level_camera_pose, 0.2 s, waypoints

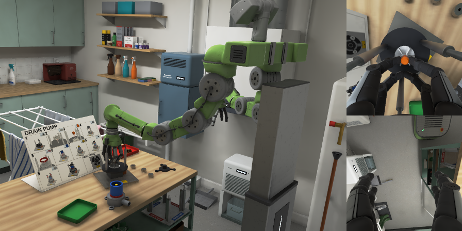R 309 549 1915, 0 100 0, -69 0 -73, 126, tips 18 -74 147, 18 74 147, -18 74 147, -18 -74 147. L -277 660 1481, 0 100 0, 86 0 -51, 11, tips 19 15 146, 18 -12 145, -18 -5 145, -18 5 145. Base. Camera 759, 1 26 96, 100 -5 0
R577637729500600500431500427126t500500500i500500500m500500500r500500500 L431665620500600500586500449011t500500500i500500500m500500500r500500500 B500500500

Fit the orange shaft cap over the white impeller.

L431667620500600500586500449000t500479490i500529484m500528482r500472482
